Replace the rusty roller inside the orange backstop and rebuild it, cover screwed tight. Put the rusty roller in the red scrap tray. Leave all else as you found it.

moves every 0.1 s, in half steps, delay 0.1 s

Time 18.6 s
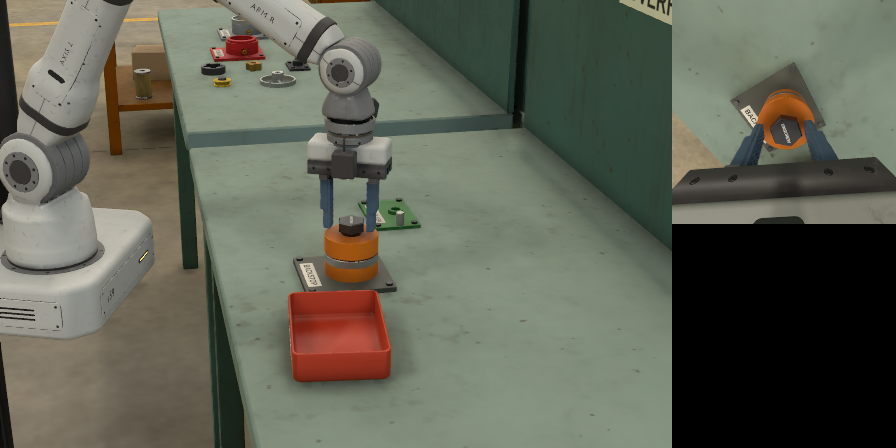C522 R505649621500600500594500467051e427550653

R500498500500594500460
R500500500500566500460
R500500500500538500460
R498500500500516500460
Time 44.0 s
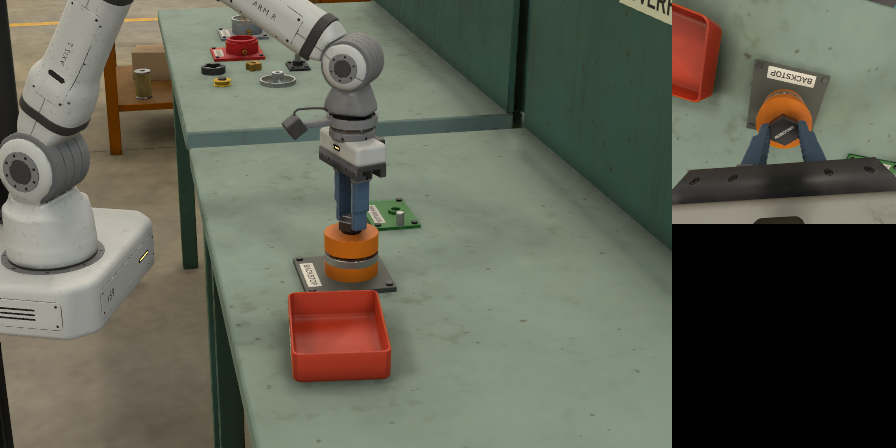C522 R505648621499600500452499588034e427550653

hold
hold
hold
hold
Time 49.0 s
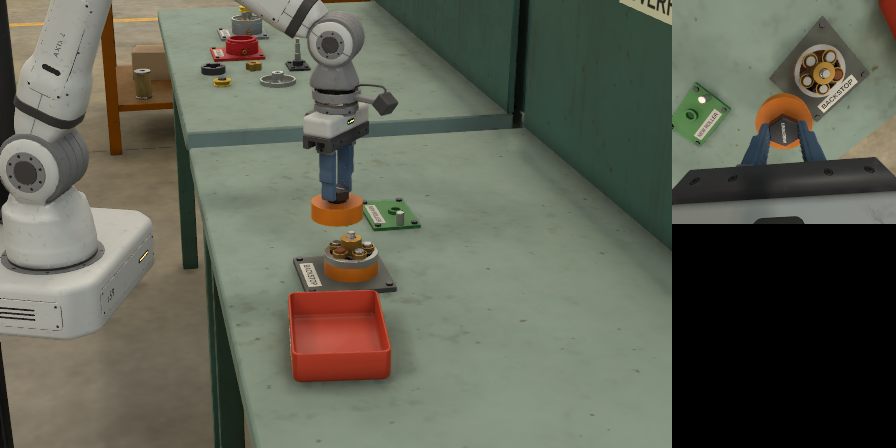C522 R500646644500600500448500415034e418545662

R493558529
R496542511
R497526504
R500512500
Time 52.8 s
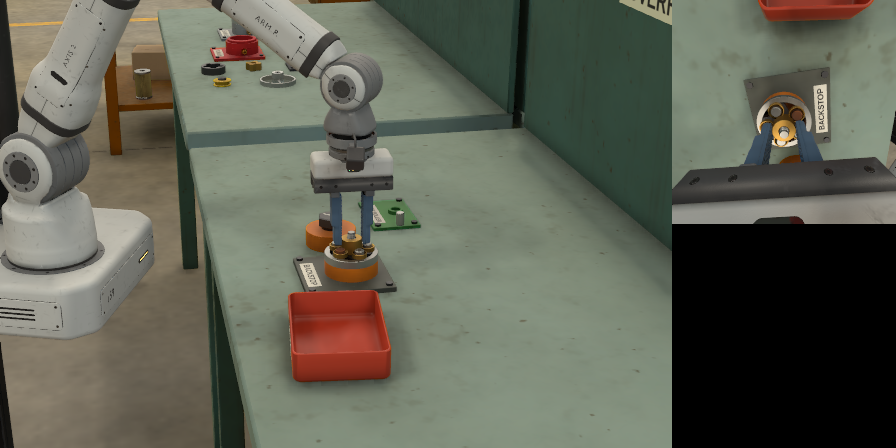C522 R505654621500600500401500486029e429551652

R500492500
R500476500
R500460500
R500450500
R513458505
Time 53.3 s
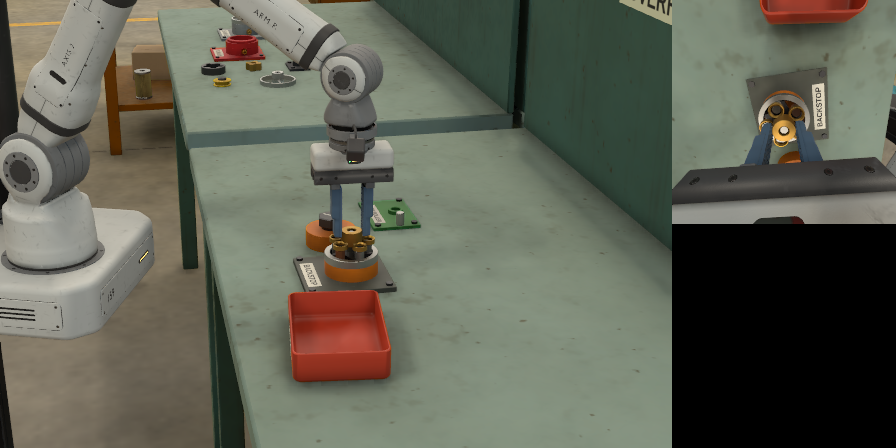C522 R505650621500600500401500486029e427550652

R539472509
R566498516
R588524520
R592546521
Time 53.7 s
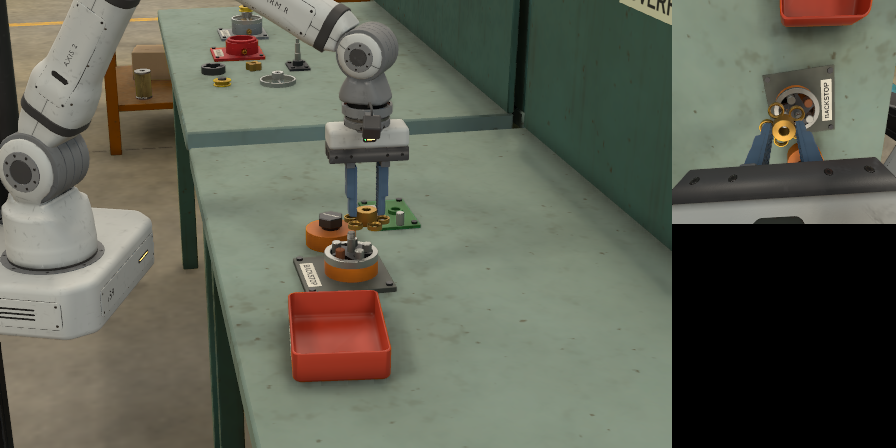C522 R513645623500600500401500486029e431552653

R584562520
R562566516
R537564509
R516552503
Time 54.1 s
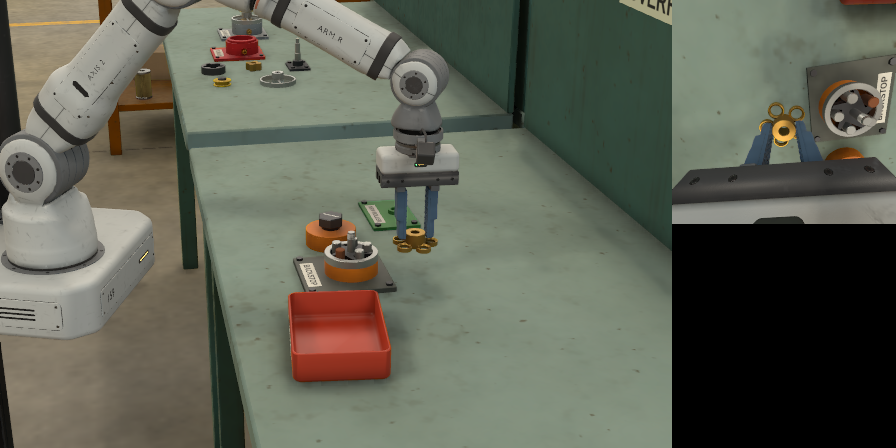C522 R530657627499600500401499486029e447563651

R504536501
R500518502
hold
hold
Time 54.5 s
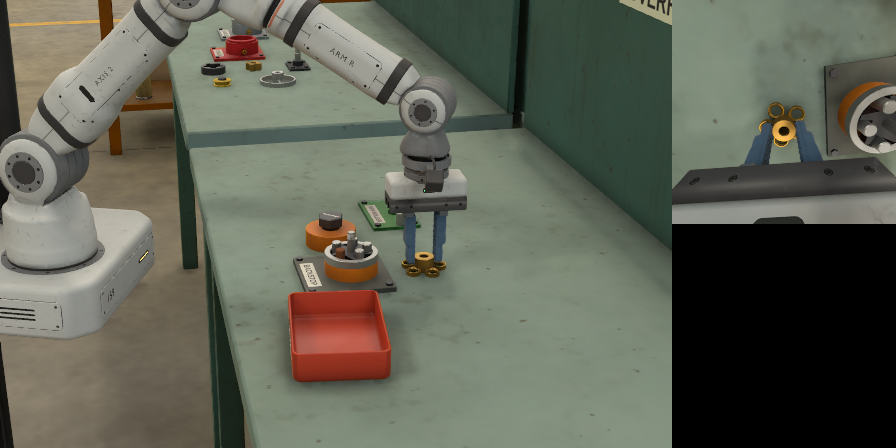C522 R532665627500600500401500486029e450566651

R500502500
hold
R500504500500500500515
hold
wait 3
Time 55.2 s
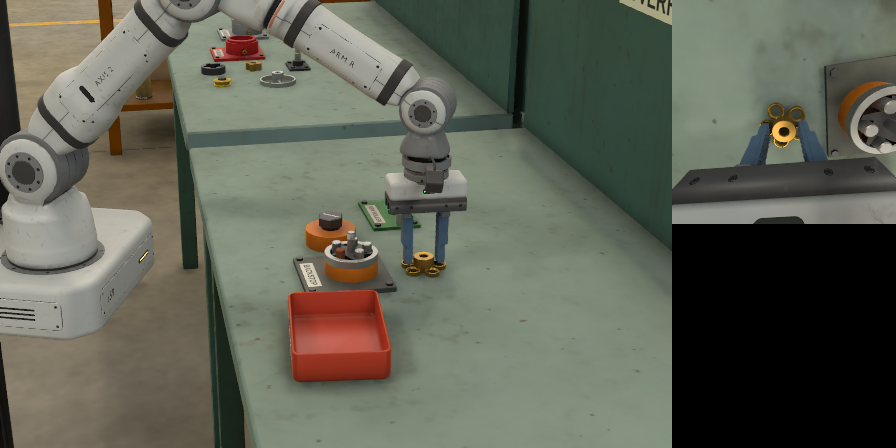C522 R532665627500600500401500486041e451567651

hold
R500490500
R500474500
R487454495500514500500
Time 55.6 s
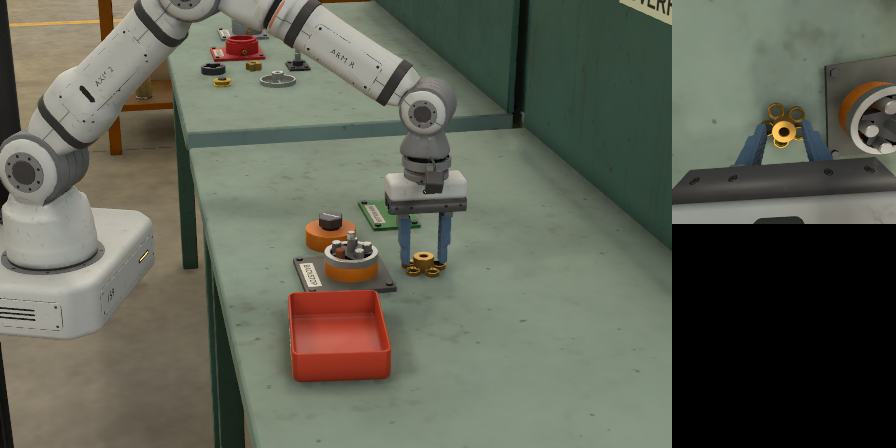C522 R532665627500600500401500486044e450566651

R466436488500540500500
R439434478500560500477
R418442471500570500500
R407460466500570500500
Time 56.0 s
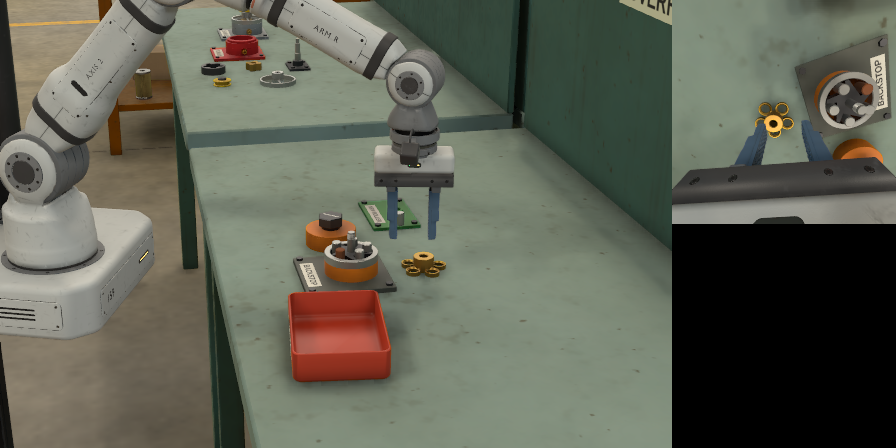C522 R525653625500600500401500511044e442560651

R403472466500568500500
R414488470500560500500
R433506477500550502500
R458526486500532502500
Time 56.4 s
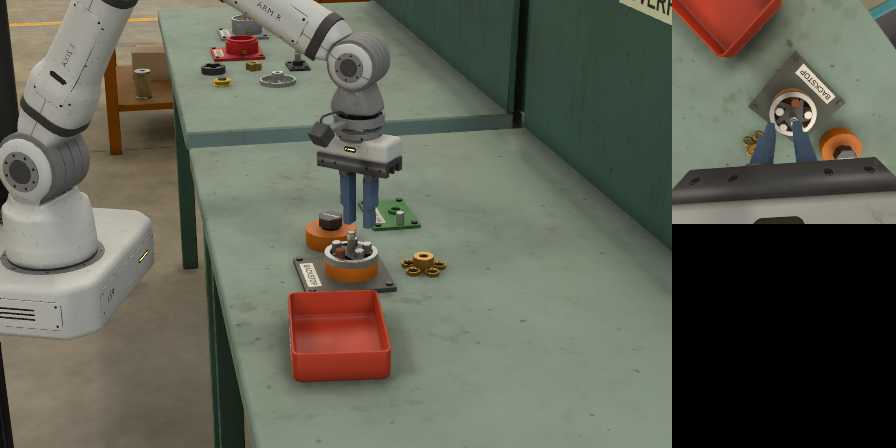C522 R506647618501600500417501556021e427550652

R483544493500514502500
R496548497500504500500
R502540500
R500520502
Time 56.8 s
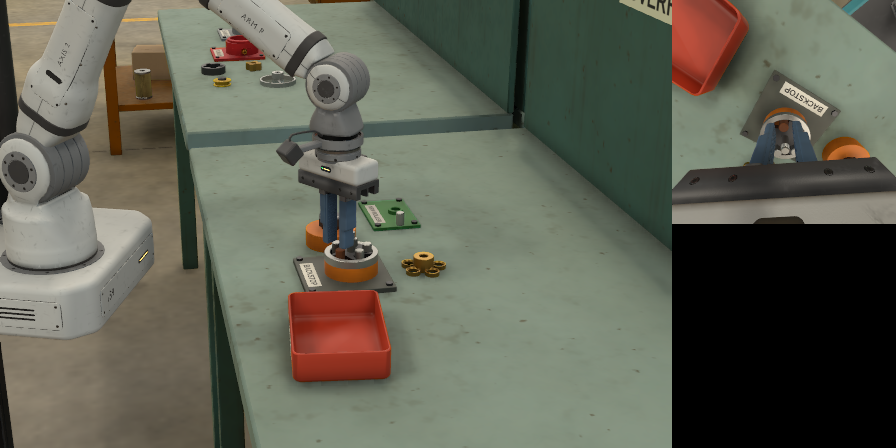C522 R501655616500600500427500568021e426550650

R500508502
R500502500
hold
hold
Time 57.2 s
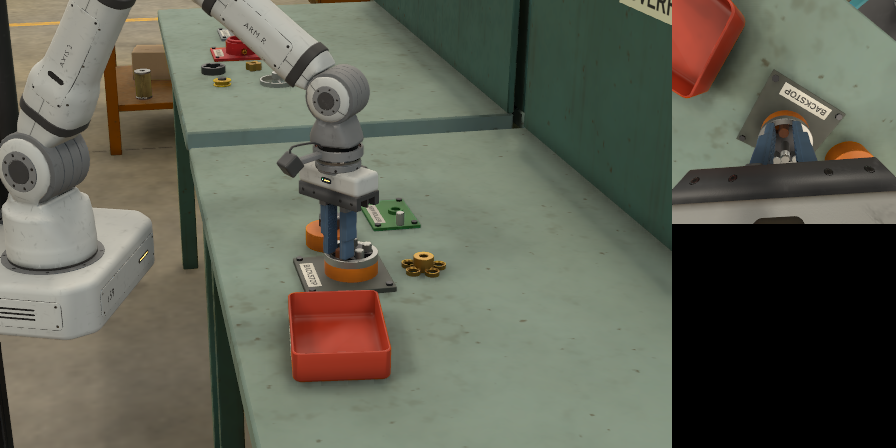C522 R501657616500600500427500568021e427551650

R500498500500500500479
hold
hold
hold
hold
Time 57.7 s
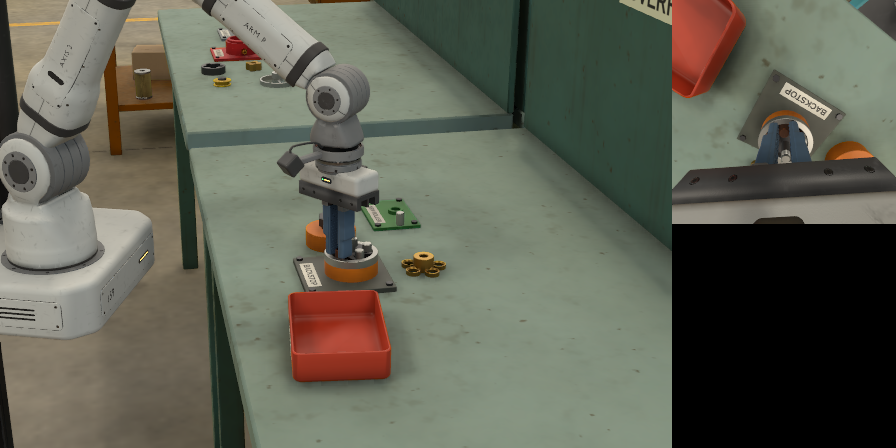C522 R501657616500600500427500568012e427551650

hold
R500492500
R500480500
R498466500
R498456500
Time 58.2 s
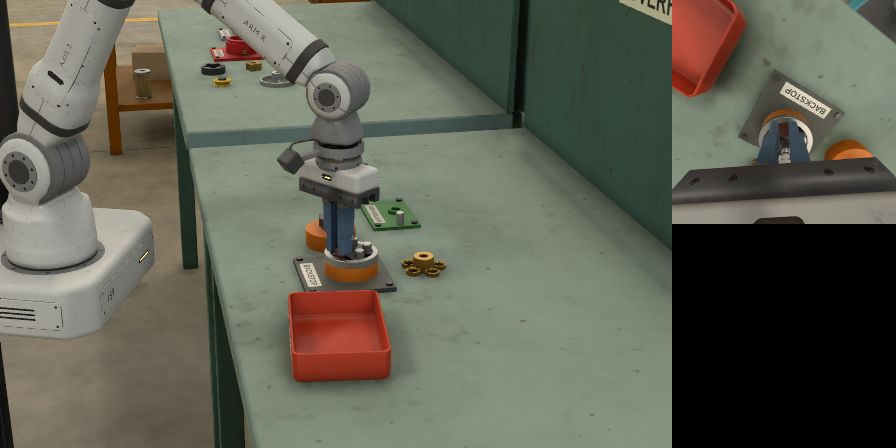C522 R501655616500600500427500568011e427550650

R501458486
R501468464
R500482433
R499490408
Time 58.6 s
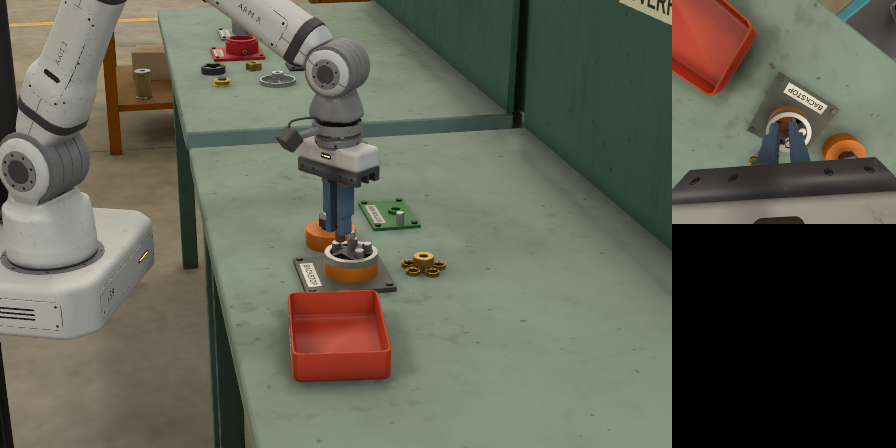C522 R501647613500600500427500568011e424549650

R500496392
R500502388
R500508390
R500512392
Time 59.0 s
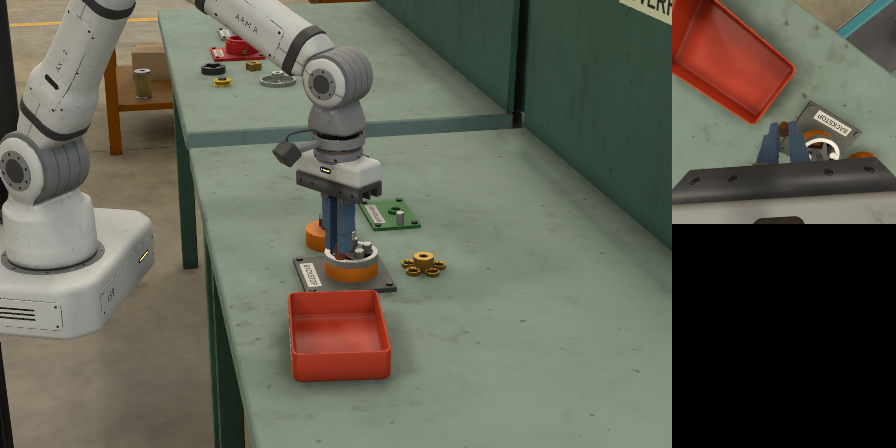C522 R501646592500600501427500568011e428554640

R500516400
R501520417
R501520441
R498518467
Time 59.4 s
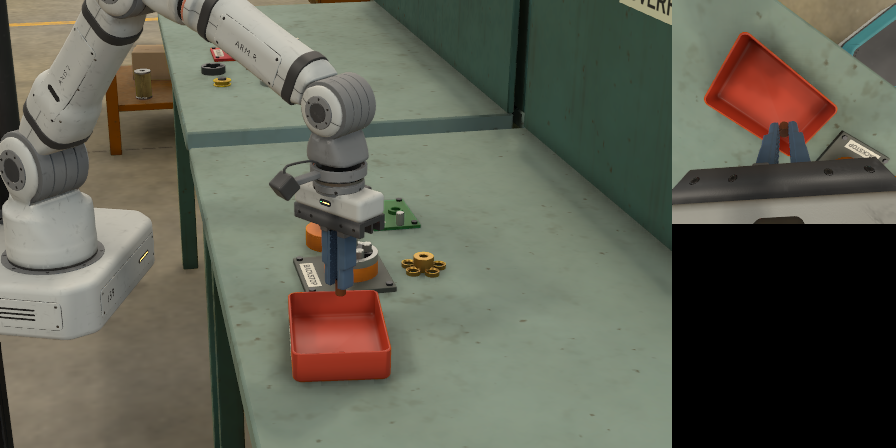C522 R501650571500600501427500568011e433562628

R499512486
hold
hold
R500500500
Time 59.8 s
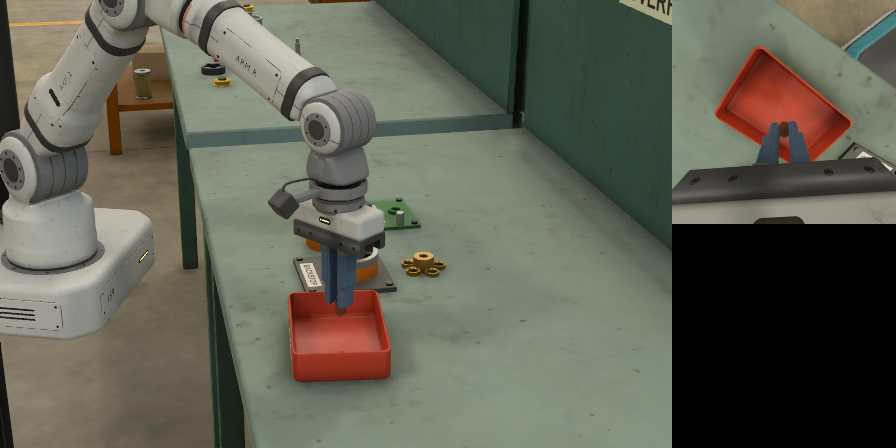C522 R501652567500600500427500568011e434564625

hold
R500508500
R500522500
R500538500
R500546500
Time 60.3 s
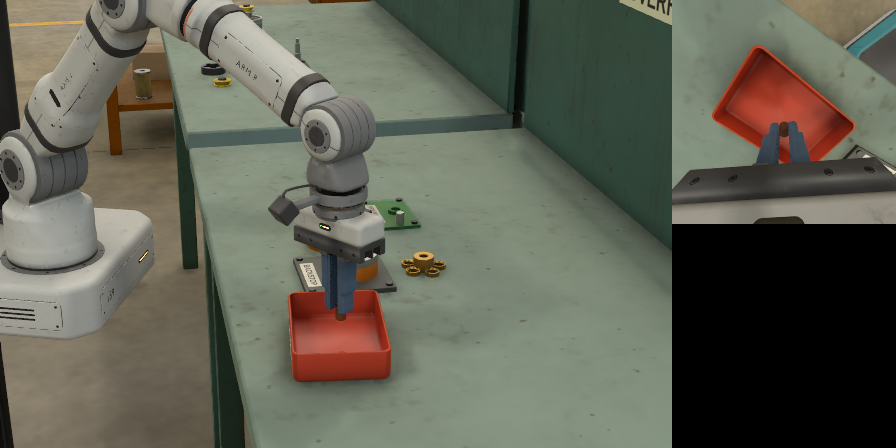C522 R501656566500600500427500568011e435565625

R500542500
R500528500
R500516500
hold
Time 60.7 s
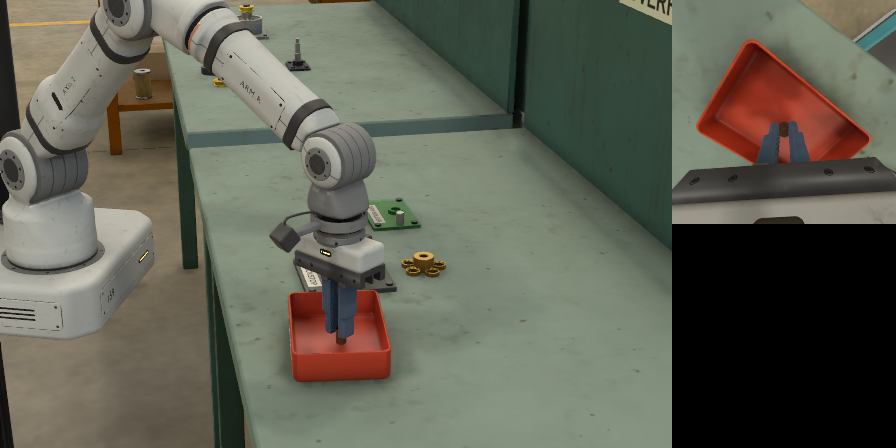C522 R501663566500600500427500568011e436567624

R500502500
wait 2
R500502502500500502512
hold
R500502500500500500500
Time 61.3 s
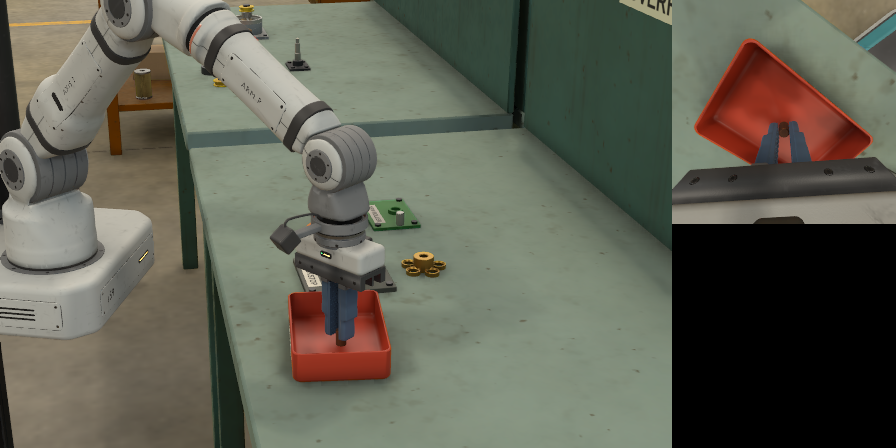C522 R501664567500600500427500568017e437567623

hold
R498490500
R500476500
R502462511
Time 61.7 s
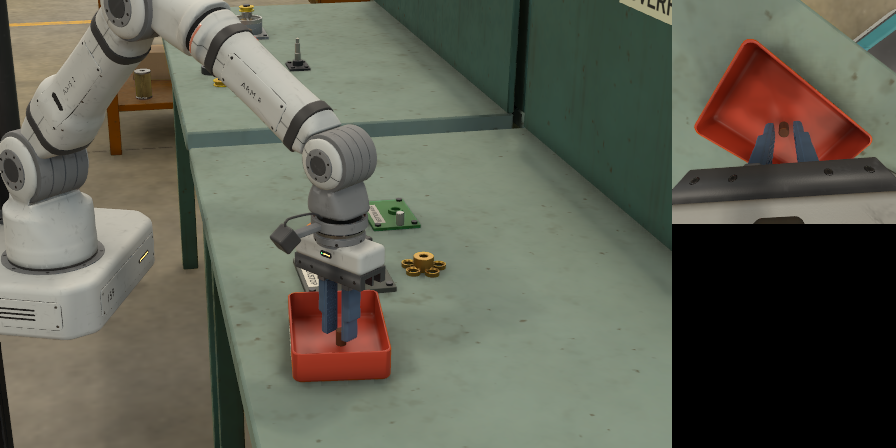C522 R501663567500600500427500568023e437567623

R508456532
R513454559500500500505
R519462583
R523470598
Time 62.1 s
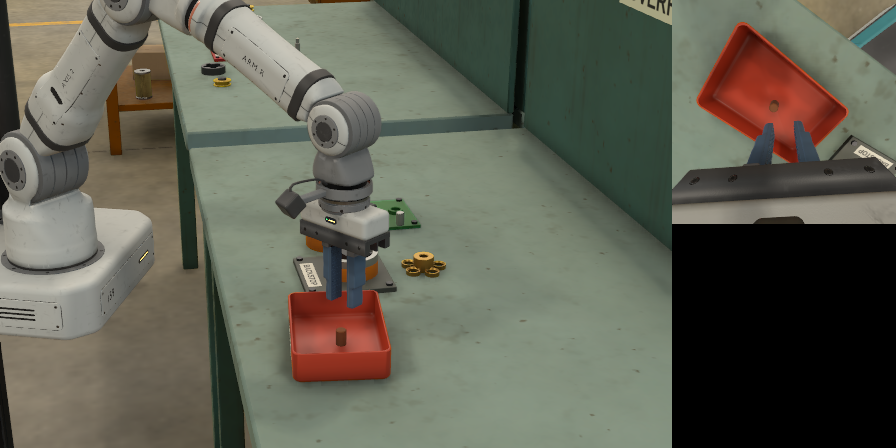C522 R503654575500600500427500568028e435563628

R525478604
R525484604
R525488604
R525492604
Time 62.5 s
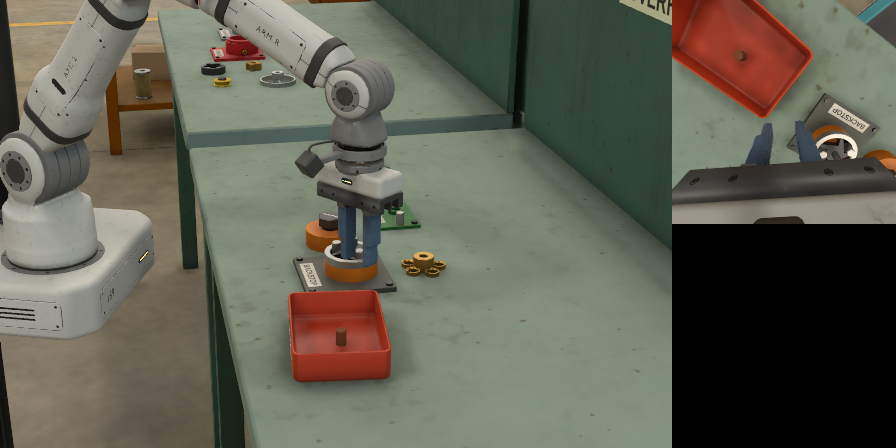C522 R508650597500600500427500568028e433557640

R525492604
R523496604
R523498604
R525500604
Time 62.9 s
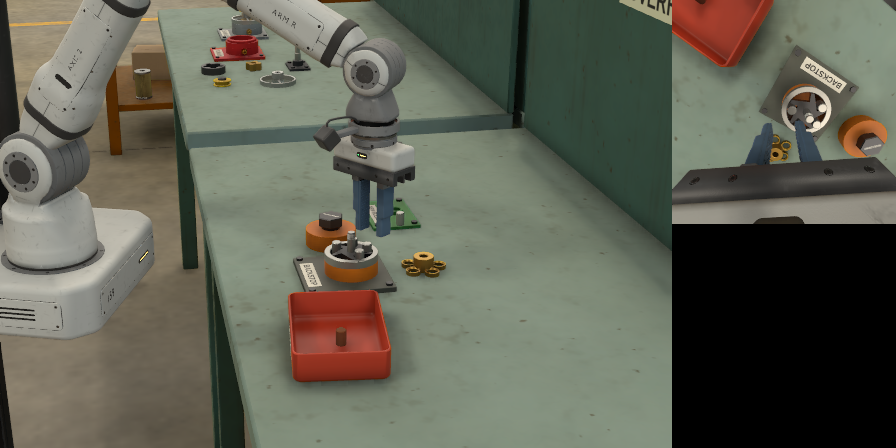C522 R514648619500600499427500568028e433554650

R527502605
R525504604
R525506604
R525510604
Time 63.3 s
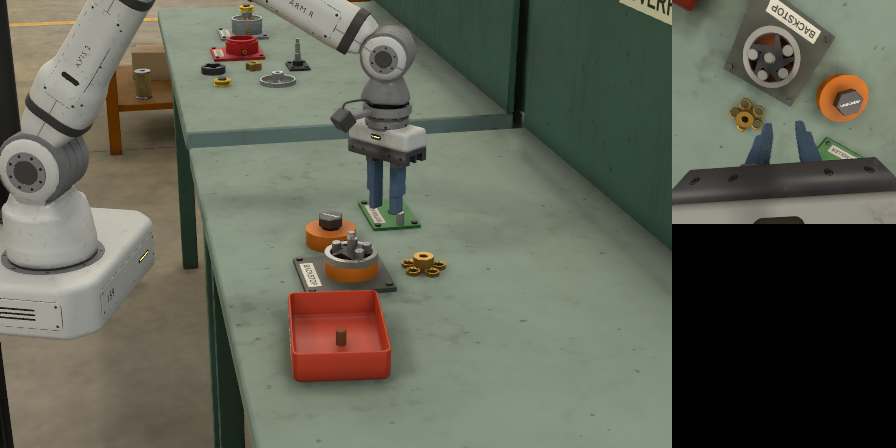C522 R519649641500600499427500568028e435553658

R526514602
R522520591
R517524574
R511524551
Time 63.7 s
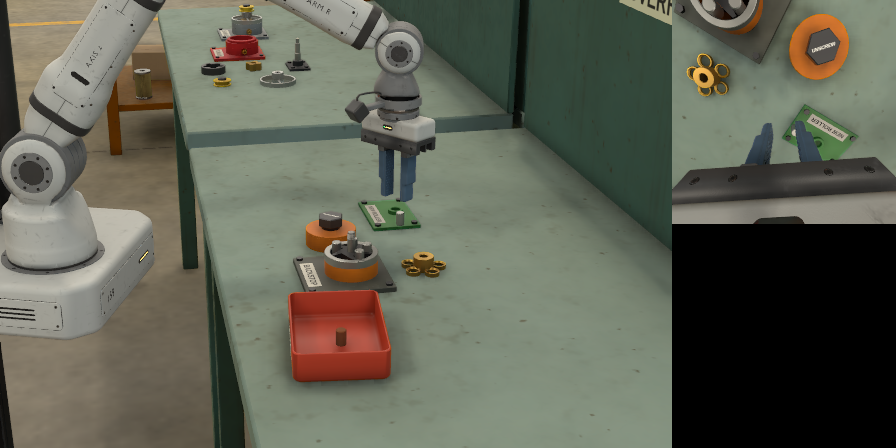C522 R524653661499600499427500568028e438555666

R507522528
R502514511
R500506502
hold
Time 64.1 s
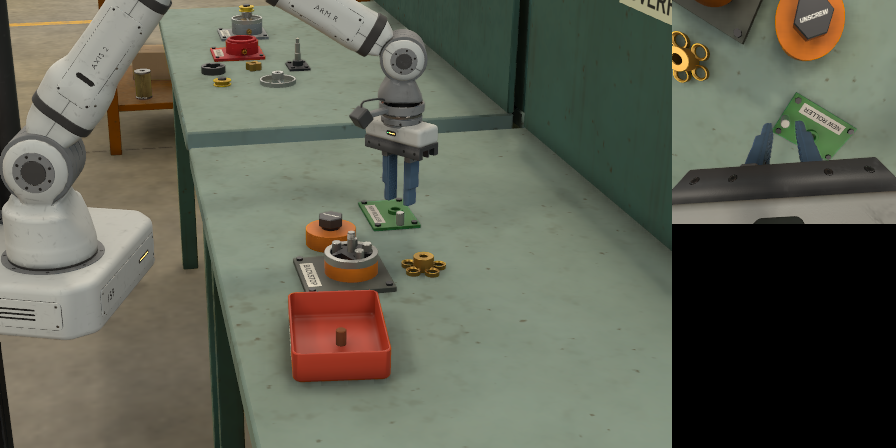C522 R525656667499600500427500568028e441557669

R500500500
hold
R500508500
R500522500
R500530502
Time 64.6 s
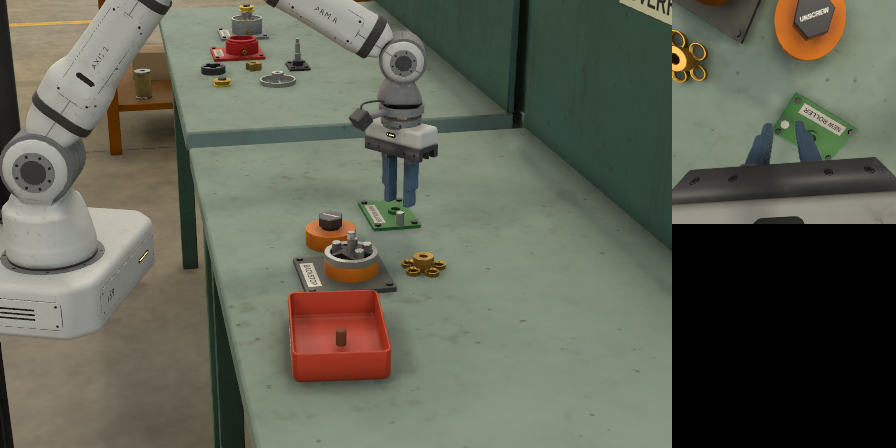C522 R525658667500600500427500568028e441557669

R500528502
R498518500
R498508500
hold
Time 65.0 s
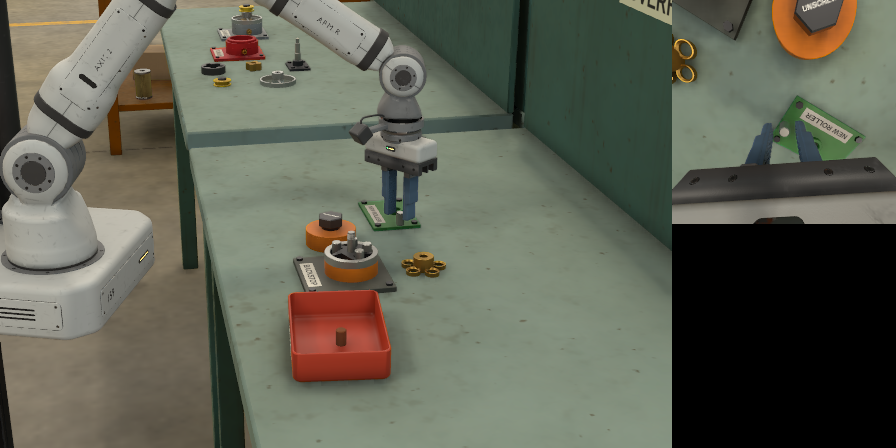C522 R525663667500600500427500568028e443558669

R500500500
R500500500500500500472
hold
R500500500
hold
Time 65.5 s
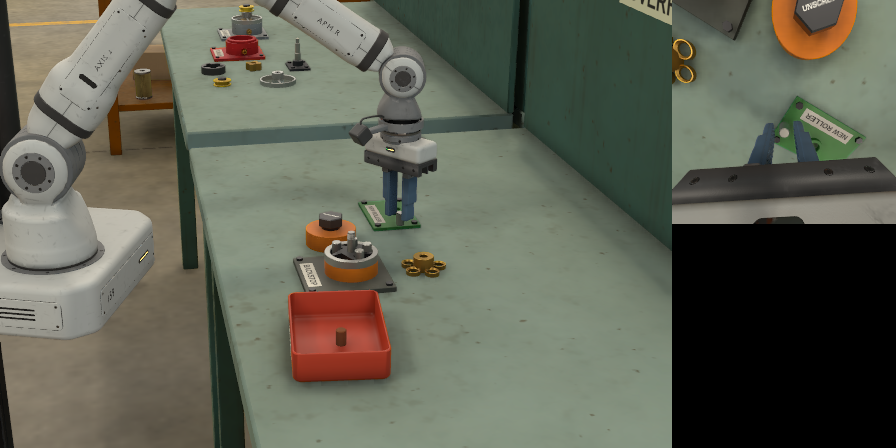C522 R525663667500600500427500568019e443558669

hold
hold
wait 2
R500486500
R498472498
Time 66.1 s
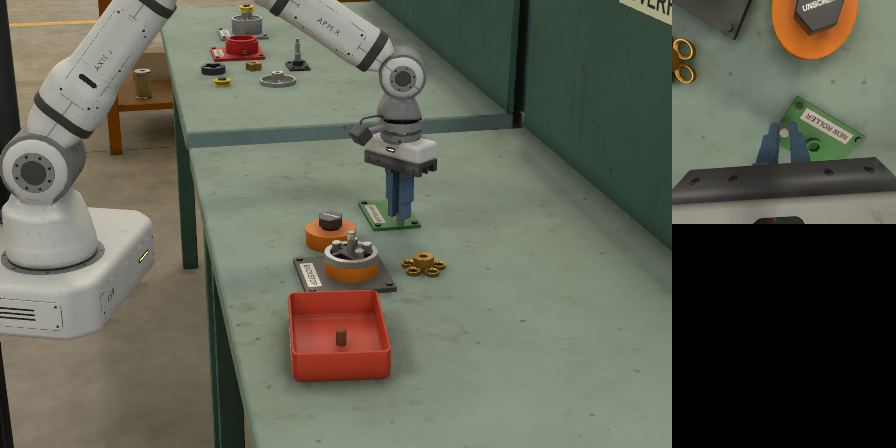C522 R525663667500600500427500568012e443558669

R491462484
R482460464
R469460437
R461460415
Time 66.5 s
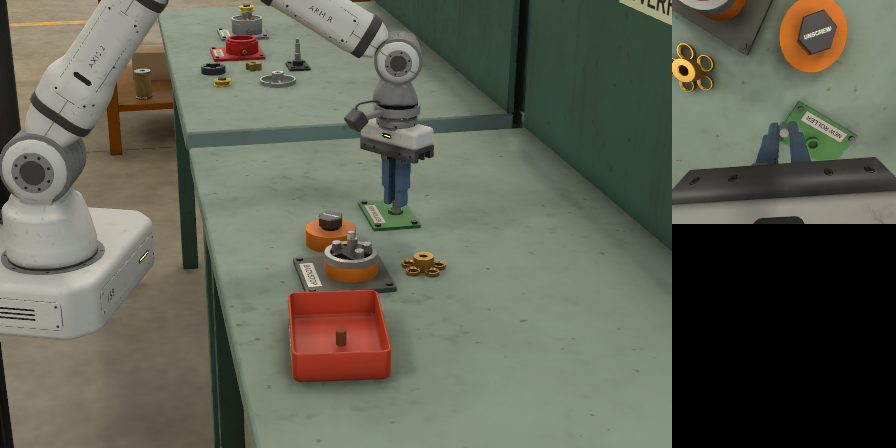C522 R523655662500600500427500568012e440556667

R455462404
R454466400
R452470399
R452476399
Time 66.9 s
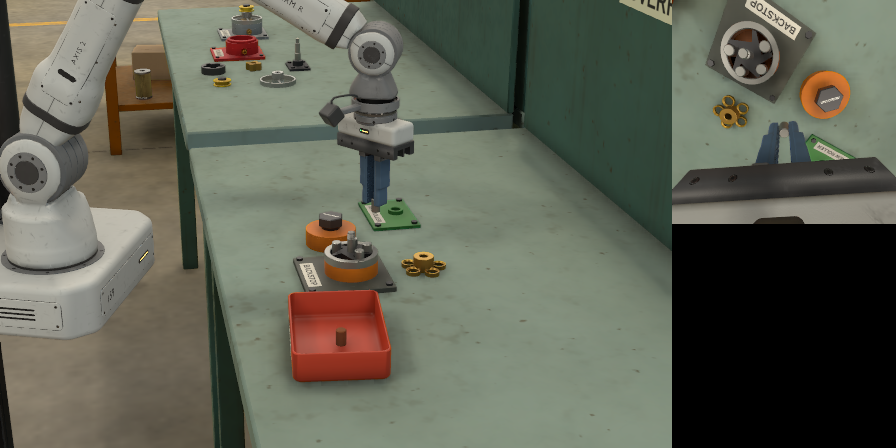C522 R513648642500600500427500568012e431551661

R451486401
R455494404
R464510422
R475526447
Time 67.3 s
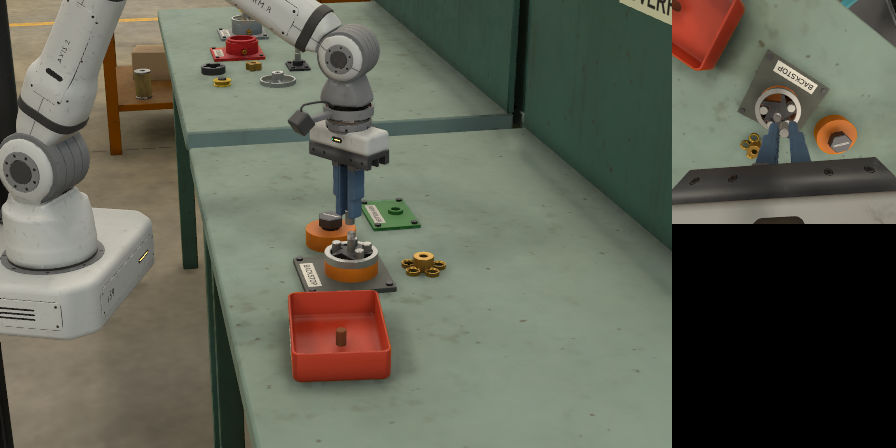C522 R503645621500600500427500568012e424549654

R487532473
R496526491
R500514500
hold
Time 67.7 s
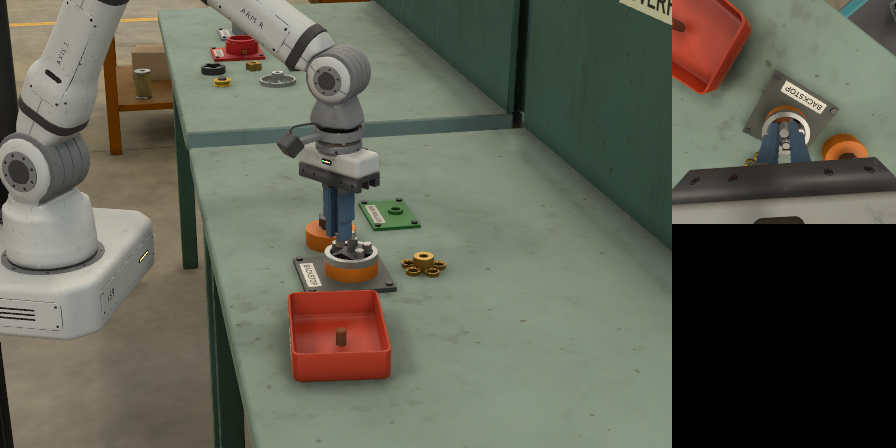C522 R501651616500600500427500568012e425550651

hold
hold
R500506500
R498514500
R498518500
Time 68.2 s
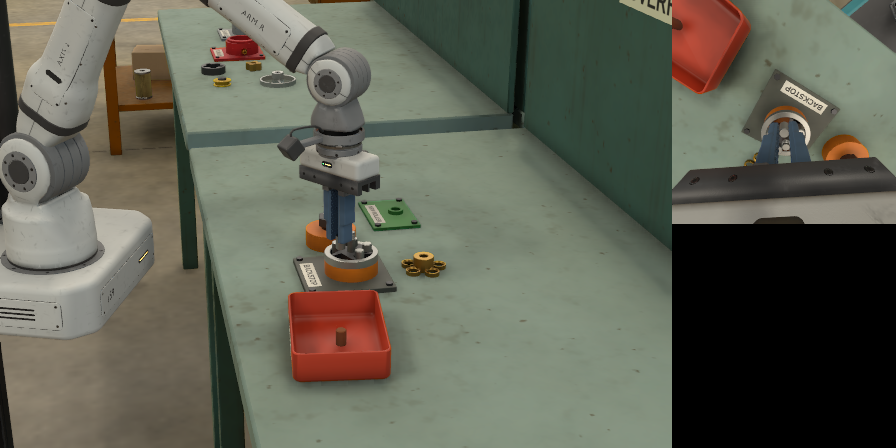C522 R501652616500600500427500568012e425550651

R500514500
R502510500
R500510500
R500512500
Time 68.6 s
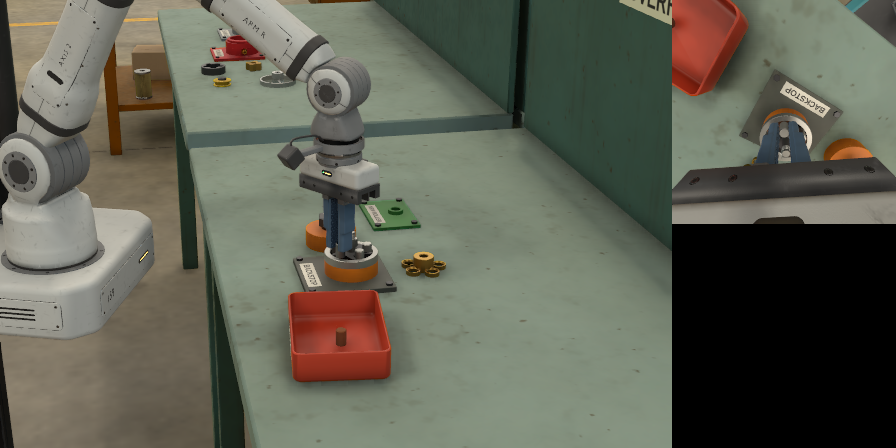C522 R501655616500600500427500568012e427550650

R500512500
R500510500
R500506502
hold
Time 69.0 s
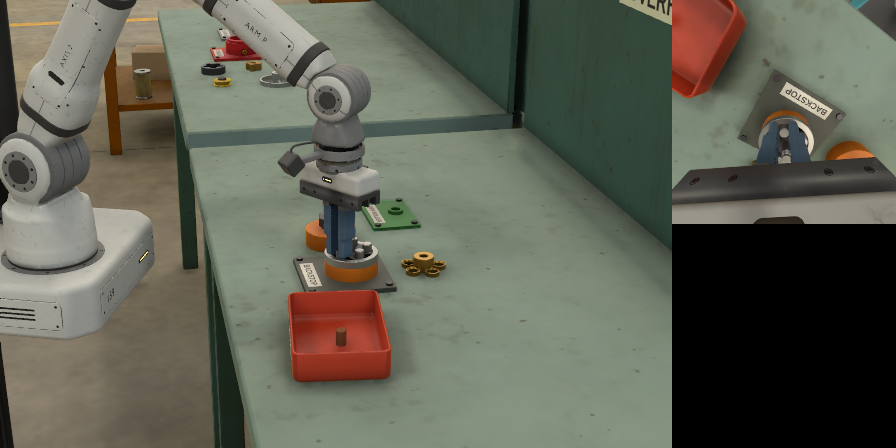C522 R501657616500600500427500568012e428551650

hold
R500504500500500500510
hold
hold
hold
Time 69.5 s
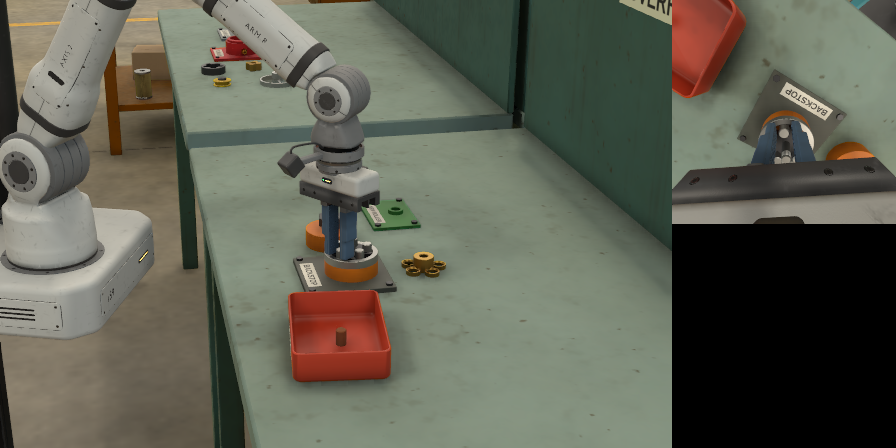C522 R501658616500600500427500568022e428551650

R498490502
R498478502
R500464500
R500454500
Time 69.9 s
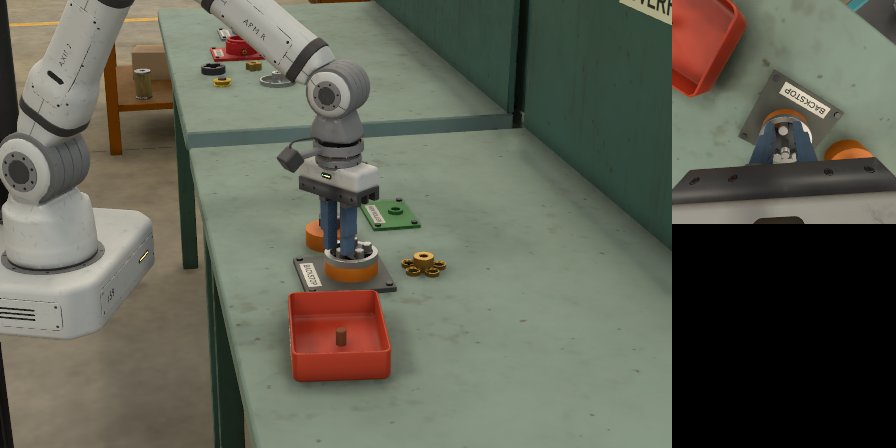C522 R501655616500600500427500568022e427550650

R511458504500492500522
R529470509500482500500
R556490518502468500500
R578504527502454500500
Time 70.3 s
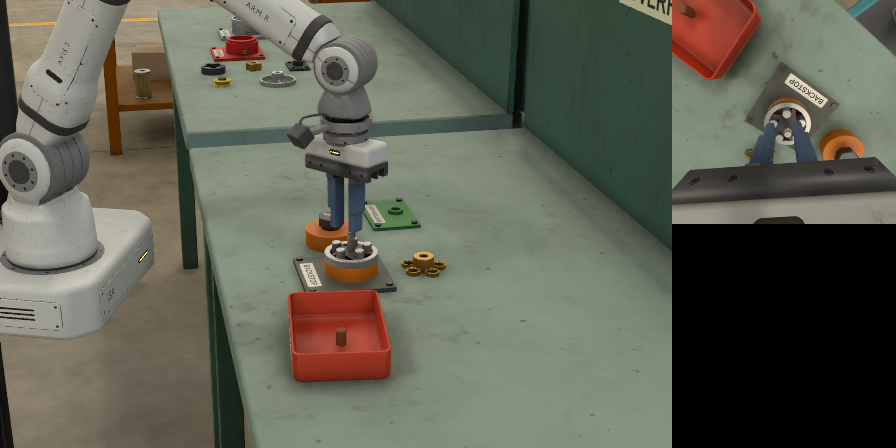C522 R505647618500600500421500562026e426550652

R591516533500448500500
R593524534498448500500
R582528529500452500500
R565530524500458500500
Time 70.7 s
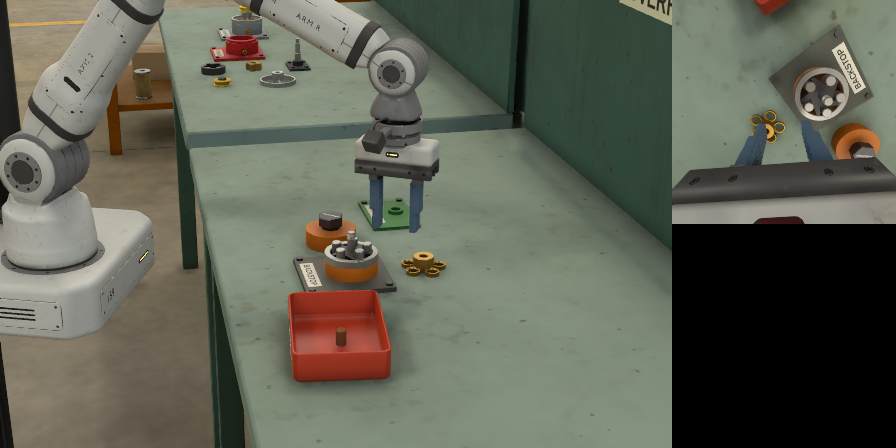C522 R524651624500600500404500529044e439557651

R546528517500470498500
R525522509500480498500
R509514504500490498500
R502506500
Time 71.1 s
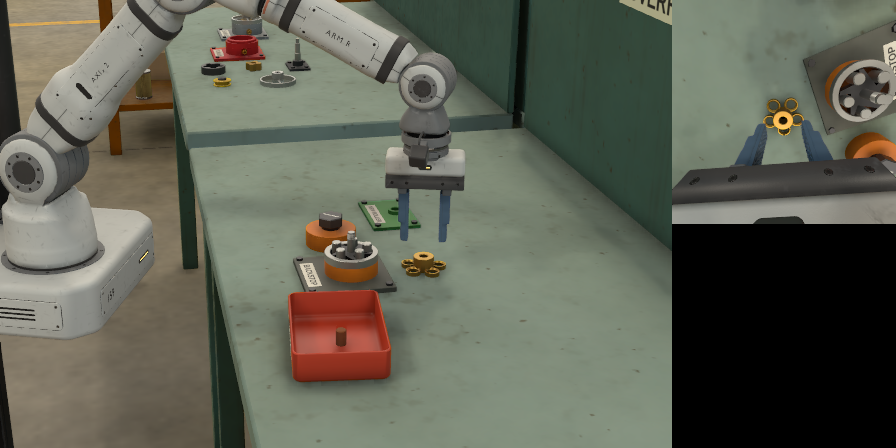C522 R532657627500600500400500509044e448564652

hold
R500500500500500500500
hold
R500508500
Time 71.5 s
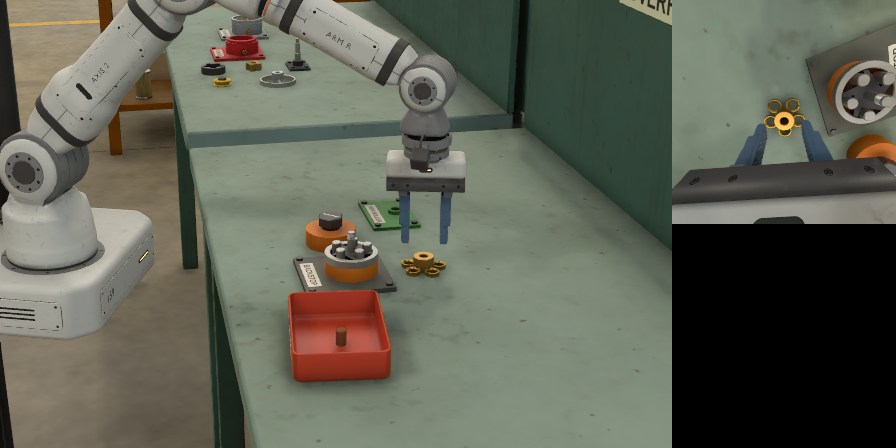C522 R532657627500600500400500508044e448564651

R498524500
R498534500
R500534500
R500524500
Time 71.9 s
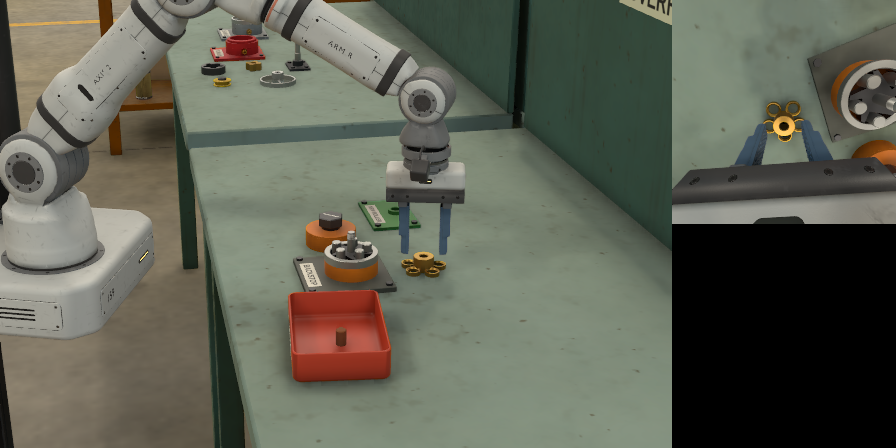C522 R532662627500600500400500508044e449565651

hold
hold
R500498500500500500460
R500500500500500500460
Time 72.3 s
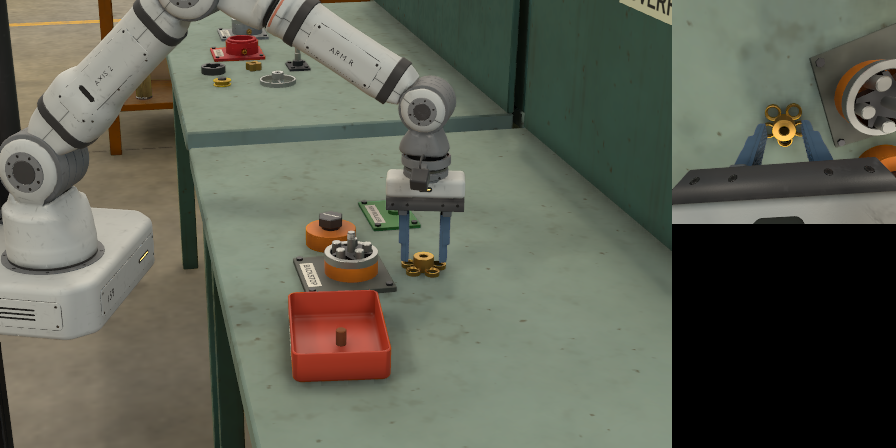C522 R532664627500600500400500509044e450566651

R500500500500500500460
R500500500500500500461
hold
hold
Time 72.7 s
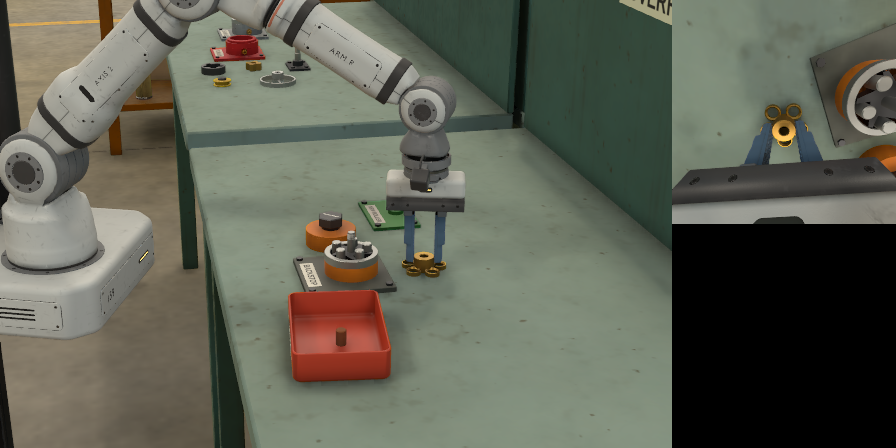C522 R532665627500600500400500509029e450566651

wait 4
R498482500
R492462499
R473434493
R447420488
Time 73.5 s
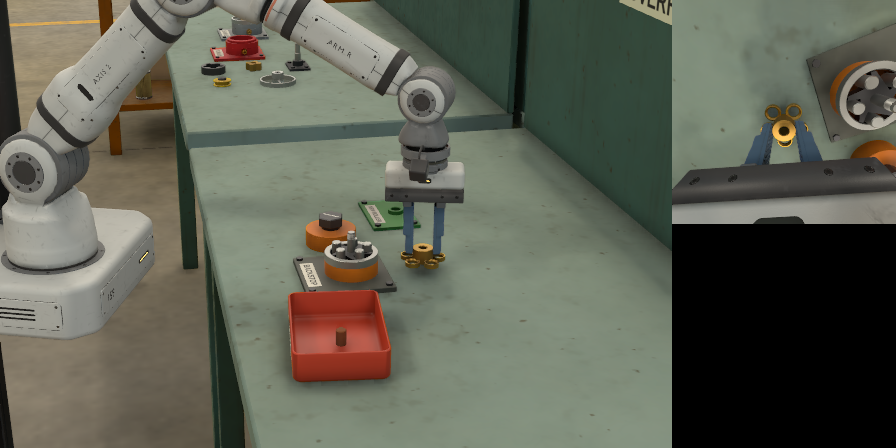C522 R531660627500600500400500508029e449565651

R424422482
R408438479
R412462480
R424482482
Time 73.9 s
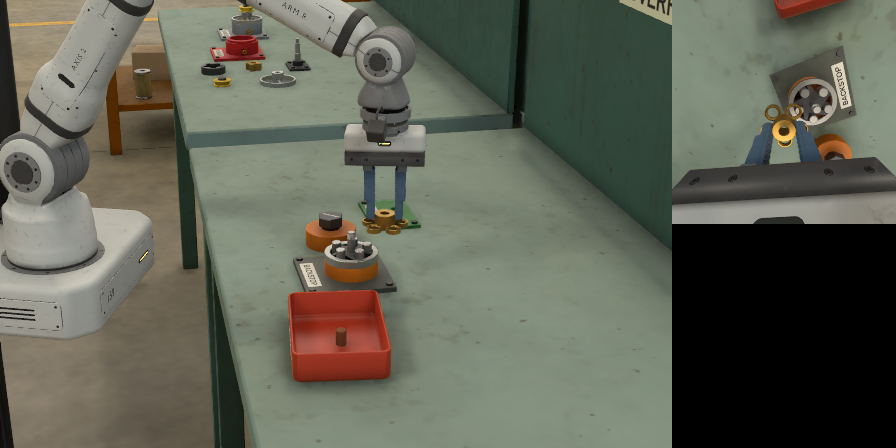C522 R515645623501600500400501509029e434554652

R449500489500498502500
R471508493
R489508496
hold
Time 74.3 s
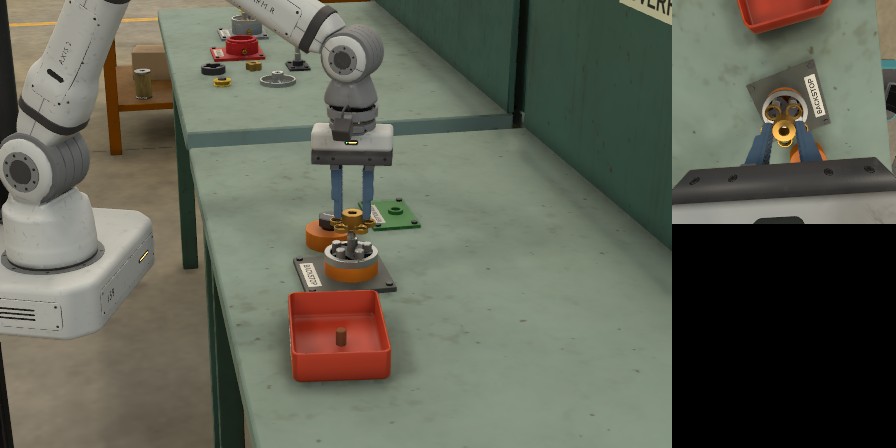C522 R506645621500600500400500508029e426549653

hold
hold
R500504502
R500510502
R500516500
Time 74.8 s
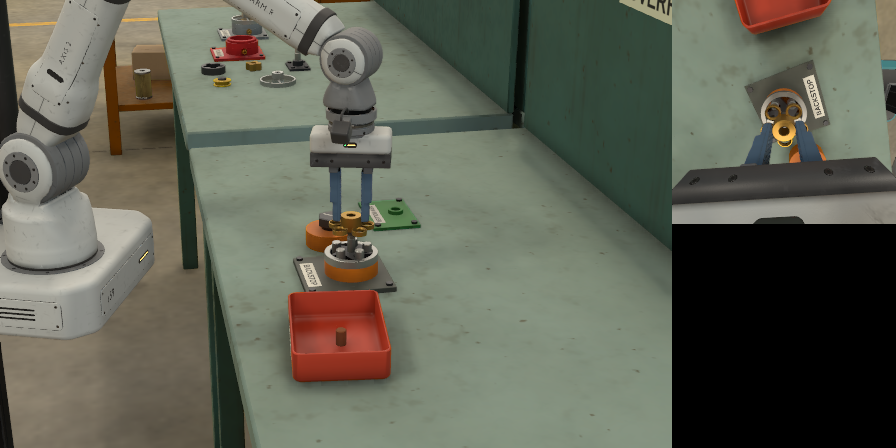C522 R505646621500600500400500508029e426549653

R500518500
R500520500
R500520500
R500520500
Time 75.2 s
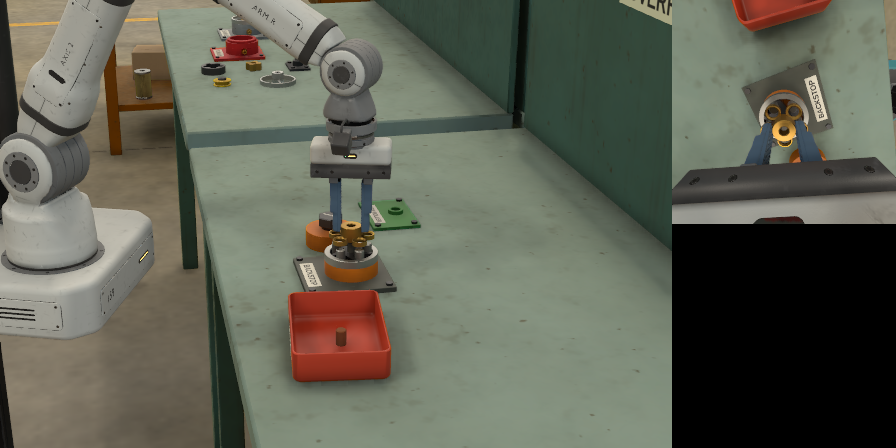C522 R505650621500600500400500508029e427550653

R500516500
R500512500
R500510500
R500508500
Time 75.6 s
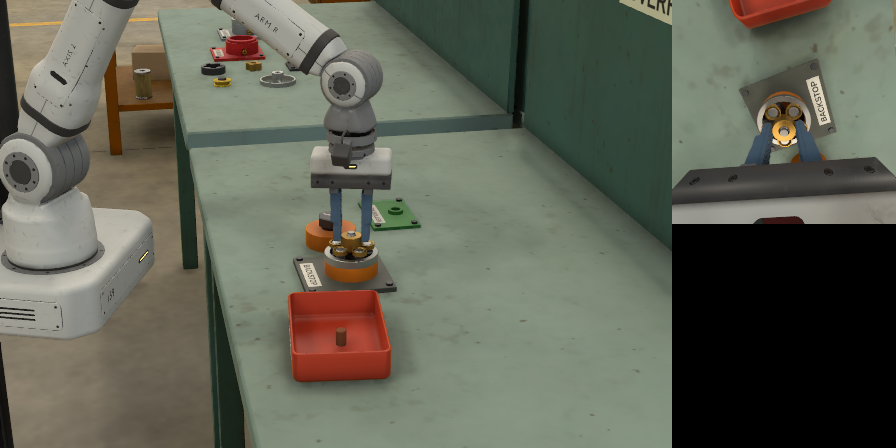C522 R505654621500600500400500508029e429551652

R500504500
hold
hold
R500504500500500500515
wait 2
